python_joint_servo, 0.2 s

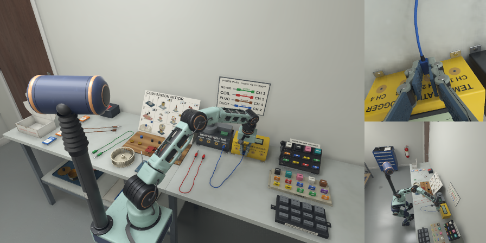R joints 22 49 -19 62 25 61 -43, 629 -333 63, 22 0 -97, 1 100 0, 13. Torso joints 284. Base. Camera -459 -379 909, 79 32 -53, 38 -92 0
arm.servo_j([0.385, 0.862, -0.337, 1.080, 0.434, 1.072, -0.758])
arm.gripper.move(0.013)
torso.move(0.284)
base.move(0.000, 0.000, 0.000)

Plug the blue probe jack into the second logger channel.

arm.servo_j([0.384, 0.878, -0.336, 1.051, 0.434, 1.083, -0.747])
arm.gripper.move(0.000)
